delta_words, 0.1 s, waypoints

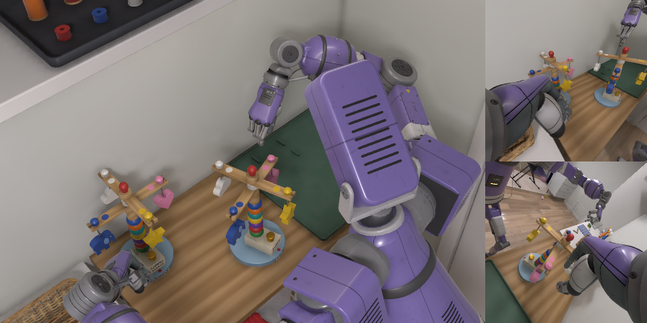R -5 1036 1072, -12 99 6, -46 -1 -89, 19, tips 15 22 124, 16 70 125, 6 43 74, -10 40 66. L -268 1077 684, 47 87 17, 35 0 -94, 0, tips 21 -44 81, 18 -47 124, 6 -44 74, -10 -40 66. Base. Camera 1344, -4 72 69, 100 6 0

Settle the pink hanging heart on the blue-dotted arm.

R right 8 down 4 near 22 tipnear 2 ccw 1 tipright 5 close 2t500503500i500497500m501500499r500500498 L right 0t501500500i500499500m500500500r500500500 B500500500
